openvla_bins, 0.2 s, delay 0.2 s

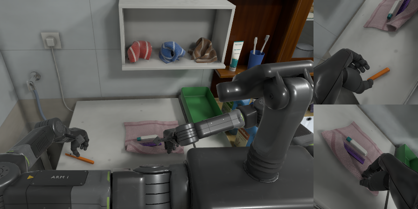R 50 193 1016, -5 78 63, -30 -61 73, 0, tips 15 38 126, 20 51 126, 4 51 126, -12 47 121, -28 49 109. L -312 190 968, -4 82 57, -34 53 -78, 26, tips 15 -26 124, 21 -67 126, 4 -67 125, -13 -67 121, -27 -70 109. Base. Camera 786, 3 -82 -58

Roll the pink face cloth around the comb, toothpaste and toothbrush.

129 133 127 131 127 129 0 128 128 128 128 128 128 128 128 128 128 128 128 128 128 128 128 128 128 128 128 128 68 128 128 128 128 128 128 128 128 128 128 128 128 128 128 128 128 128 128
